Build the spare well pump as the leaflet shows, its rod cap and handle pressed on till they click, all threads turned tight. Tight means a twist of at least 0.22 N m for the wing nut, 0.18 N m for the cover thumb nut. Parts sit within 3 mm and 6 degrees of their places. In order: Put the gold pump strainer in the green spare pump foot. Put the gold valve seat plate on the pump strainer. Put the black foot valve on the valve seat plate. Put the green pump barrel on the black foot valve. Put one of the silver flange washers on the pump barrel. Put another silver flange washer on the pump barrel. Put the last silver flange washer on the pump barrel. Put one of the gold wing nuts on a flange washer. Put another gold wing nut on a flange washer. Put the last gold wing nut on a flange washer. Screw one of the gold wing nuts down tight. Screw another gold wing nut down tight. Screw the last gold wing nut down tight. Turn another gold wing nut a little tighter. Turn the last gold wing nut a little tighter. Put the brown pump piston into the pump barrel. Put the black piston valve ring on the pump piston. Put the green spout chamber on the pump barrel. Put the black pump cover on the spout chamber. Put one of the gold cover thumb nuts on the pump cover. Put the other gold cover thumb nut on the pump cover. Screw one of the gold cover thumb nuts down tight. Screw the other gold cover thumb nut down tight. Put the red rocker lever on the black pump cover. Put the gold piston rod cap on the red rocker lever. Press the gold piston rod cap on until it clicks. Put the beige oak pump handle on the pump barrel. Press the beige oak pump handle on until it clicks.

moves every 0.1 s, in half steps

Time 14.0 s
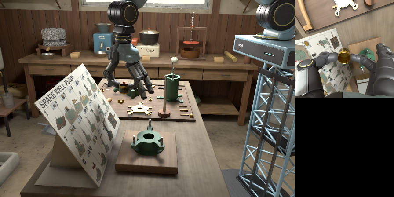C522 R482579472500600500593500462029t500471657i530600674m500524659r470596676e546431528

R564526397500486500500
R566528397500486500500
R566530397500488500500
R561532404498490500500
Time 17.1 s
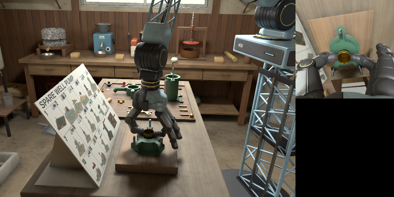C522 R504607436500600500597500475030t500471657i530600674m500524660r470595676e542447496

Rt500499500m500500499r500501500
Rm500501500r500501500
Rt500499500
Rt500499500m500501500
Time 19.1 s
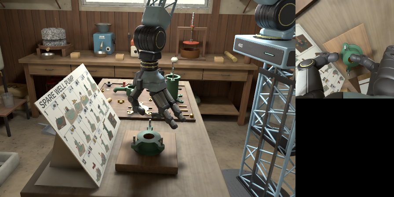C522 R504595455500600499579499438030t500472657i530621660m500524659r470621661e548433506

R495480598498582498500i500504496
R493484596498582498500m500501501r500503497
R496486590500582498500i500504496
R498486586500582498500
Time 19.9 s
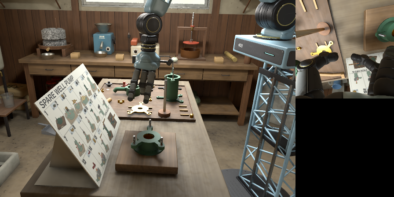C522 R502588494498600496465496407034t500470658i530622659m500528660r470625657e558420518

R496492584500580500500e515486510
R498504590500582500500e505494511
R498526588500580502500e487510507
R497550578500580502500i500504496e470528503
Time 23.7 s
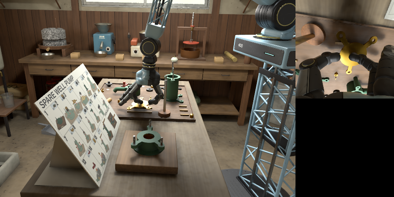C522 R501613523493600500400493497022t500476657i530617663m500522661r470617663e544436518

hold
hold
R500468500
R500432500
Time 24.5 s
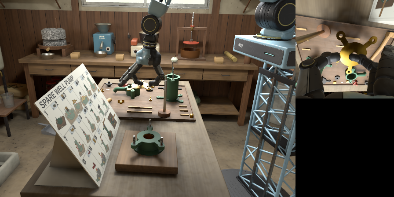C522 R501587523492600500400492497022t500476657i530617664m500522661r470617663e561417516

R505376476500500502500
R505390454
R509430421502500502500
R513476389
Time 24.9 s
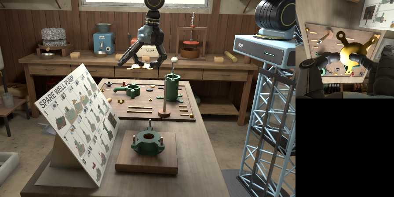C522 R502566516490599500401490498022t500476657i530617664m500522661r470617663e579405511

R514516375502498502500
R512538379502498502500
R514546383502500504500e496532415
R516548381500500504500e498536413
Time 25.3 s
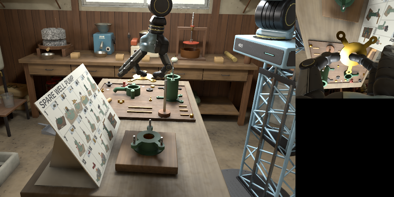C522 R505571487488599501401488497022t500476657i530617664m500522661r470617663e580409493

R516548381
R516548383500498504500
R516548383
R517548383500500504500t500502500m500493496r500500499
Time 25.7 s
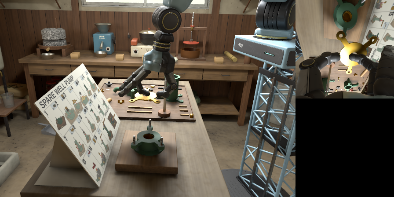C522 R508582460486599502401487496022t500476657i530617664m500522661r470617663e581419475

R515550389
R511552401r500499500
R508552428
R505546456
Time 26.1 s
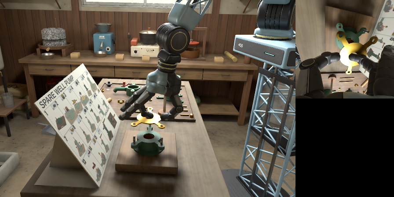C522 R511594439486599502401486496022t500476658i530617664m500521661r470616663e582430459

R502528480
R501512494
hold
hold
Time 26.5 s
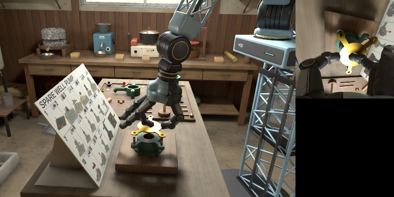C522 R511598436485599502401485497022t500476658i530617664m500521661r470616663e580434456

hold
R502498500500500502500
R500498500
R498500500498498498500
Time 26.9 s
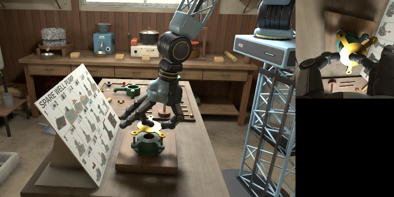C522 R511598436485599501401485496022t500476658i530617664m500521661r470616663e581433456

R496502502497498494500
R496504502
R500504500
R502504498
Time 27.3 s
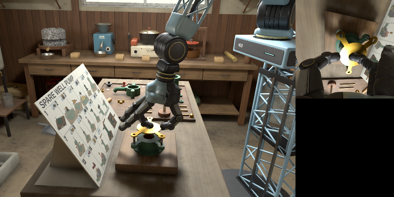C522 R511600436488599500401488496022t500476658i530617664m500521661r470616663e577434458

R500506500
R500510502
R500510500
R500506500
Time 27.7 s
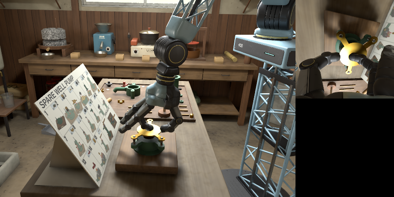C522 R511602436488599500401488496022t500476658i530617664m500521661r470616663e576436458

hold
hold
hold
R500506500
R500514500
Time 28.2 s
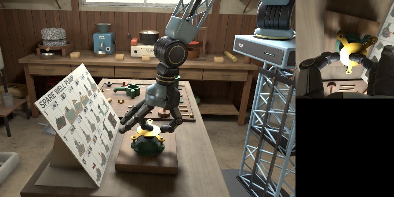C522 R511603436488599500401488496022t500476658i530617664m500521660r470616663e576436458

R500518500
R500518502
R500514502
R500510500
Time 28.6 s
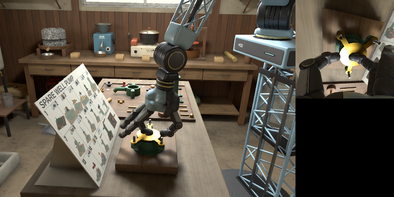C522 R510606436488599500401488496022t500476658i530617664m500521660r470616663e574439457

R502506500
hold
hold
hold
Rt500501500i500502499m500496498
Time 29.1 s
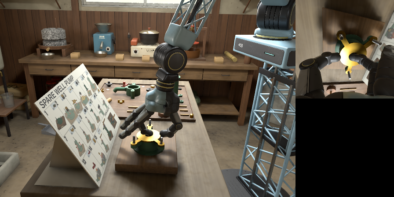C522 R511607436488599500401488496022t500476657i530617664m500521661r470616663e574439457

Rt500499500i500501500m500499500
Rm500501500
hold
Rt500498501i500499501m500501500
Rt500497501m500502500
Rt500494501m500504499
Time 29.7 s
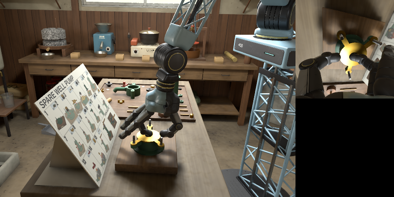C522 R511607436487599500401488496023t500476656i530617664m500523661r470616663e574439457

Rt500493501
R500502500m500502500
Rt500498501i500503498m500501500r500503498
Rt500500501i500505496r500506496
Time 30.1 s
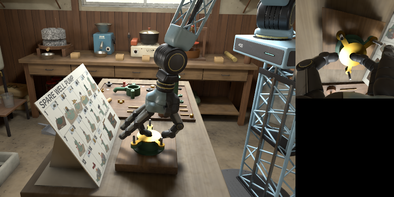C522 R511608436487599500401487496033t500470657i530618663m500526660r470617663e574440456

Rt500501501i500506495r500506495
Ri500505495r500504496
Ri500503497r500503498
Ri500503497
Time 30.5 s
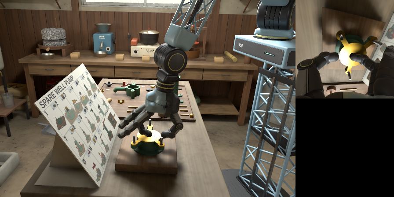C522 R511608436487599500401487496032t500471658i530621660m500527660r470623658e574440456

R500482502t500503500i500504496m500497500r500501499
R500452500500502500500t500503499i500503497m500494498r500498502
R500418500500504500500t500501500i500504496m500499500r500501500
R500394500500508498500t500501500i500504496m500497499
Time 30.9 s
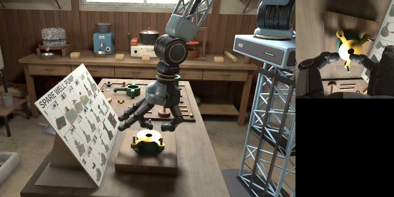C522 R511598436487599500401487497026t500473657i530620661m500523659r470624657e578433459

R497382506500512498500t500505498i500502498m500491496r500497502
R492376517502514498500t500499500i500505495m500500501r500500499
R483388542502514496500t500500501i500503497m500503502r500503497
R469414575500516496500i500506494r500503497e519456546
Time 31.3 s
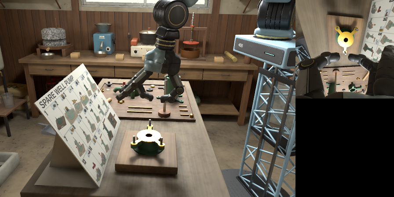C522 R509573440489599501401489507023t500474657i530618662m500521660r470620661e589418467

R458454602500518496500e493474547
R454492616500518498500r500503497e467490544
R452516619500518498500r500503497
R454526620500520498500r500503497
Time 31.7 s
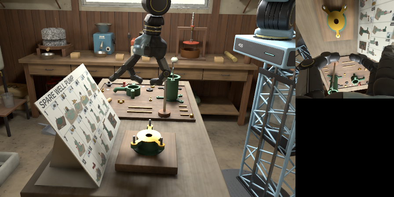C522 R500568464491600502403490520026t500474658i530619662m500523660r470618663e584415477

R454530622500520498500
R454530620500520498500r500504497
R454528620500520498500
R454528620500522498500r500505496
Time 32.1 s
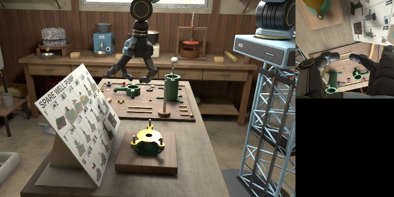C522 R490575490493600503407492535026t500474658i530619662m500523660r470619662e571419487

R456528620498522498500r500505496
R454528618498522498500r500505496
R454528620500520498500e444534546
R454528618500520500500e446538546
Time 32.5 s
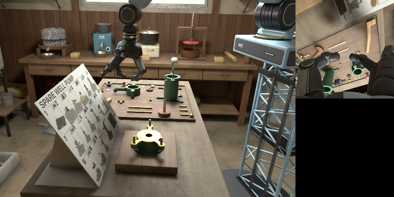C522 R480581517496600503414495550026t500474658i530619662m500523660r470623658e558426498

R454528618498522500500
R454530620498522500500
R454530620498520500500
R456528618498520498500
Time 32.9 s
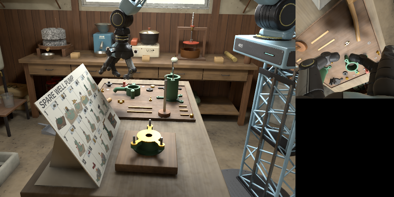C522 R470588543498600502423497563026t500474658i530619662m500523660r470625657e546435511

R456528618500520500500
R454530618500518500500
R454530618498518500500i500503497
R454528620498518500500i500506495e460562566
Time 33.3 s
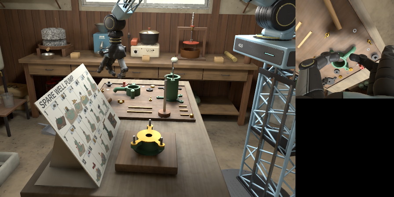C522 R460594568500600501433499574026t500474658i530619662m500523660r470625657e535447526

R456528620500516500500i500503497
R456530616500516502500i500505496
R457532614500514502500i500503497
R457534612500512502500i500503497
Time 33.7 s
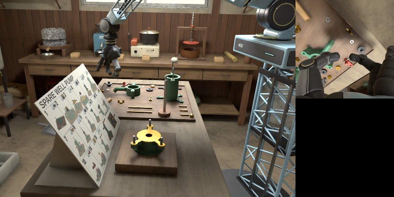C522 R451600594500600500442500581026t500474658i530623658m500523660r470625657e528463542

R463536592500510502500
R474540565500506502500
R486532537
R494518515
